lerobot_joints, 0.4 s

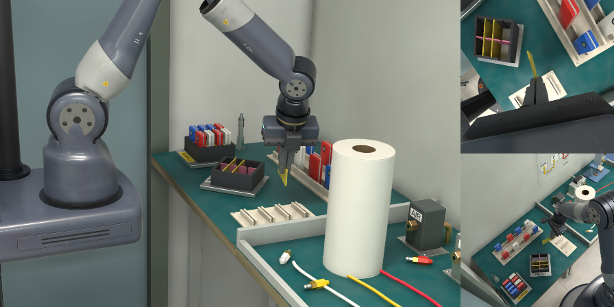R joints 15 37 95 24 51 75, 488 -46 94, 8 30 -95, 96 -28 0, 1. Torso joints 468. Base. Camera -234 -1405 677, 38 86 -34, 92 -39 3
{"j1.pos": 15.4, "j2.pos": 36.6, "j3.pos": 95.1, "j4.pos": 23.6, "j5.pos": 50.7, "j6.pos": 75.4, "grip.pos": 1, "t1.pos": 467.8, "forward.pos": 0.0, "left.pos": 0.0, "turn_left.pos": 0.0}

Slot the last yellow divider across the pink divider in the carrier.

{"j1.pos": 2.6, "j2.pos": 28.8, "j3.pos": 109.0, "j4.pos": 27.7, "j5.pos": 33.8, "j6.pos": 104.6, "grip.pos": 0, "t1.pos": 467.8, "forward.pos": -0.1, "left.pos": 0.0, "turn_left.pos": 0.0}
